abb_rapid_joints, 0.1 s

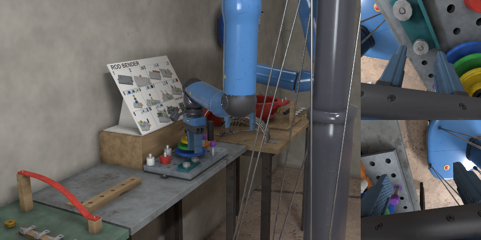R joints -14 -24 124 0 -101 -82, 281 -165 138, 0 0 -100, -99 -11 0, 94. L joints -31 -6 102 0 -96 -87, 350 49 92, -1 0 -100, 88 -48 0, 43. Torso joints 823. Base. Camera -472 1233 546, 58 -78 -23, -80 -59 -2
T_ROB_R: MoveAbsJ [-14.1,-23.6,124.2,0.0,-100.8,-82.3], vmax, fine, tool0;
T_ROB_R: g_MoveTo 93.5;
T_ROB_L: MoveAbsJ [-31.4,-6.1,101.5,0.3,-95.7,-87.3], vmax, fine, tool0;
T_ROB_L: g_MoveTo 43.2;
Set_torso [822.5];
Set_base [0.0,0.0,0.0];

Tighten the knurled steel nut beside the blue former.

T_ROB_R: MoveAbsJ [-14.1,-23.6,124.2,0.0,-100.8,-82.4], vmax, fine, tool0;
T_ROB_L: MoveAbsJ [-31.3,-6.2,101.0,0.4,-94.7,-87.4], vmax, fine, tool0;
Set_base [0.1,-0.1,0.0];
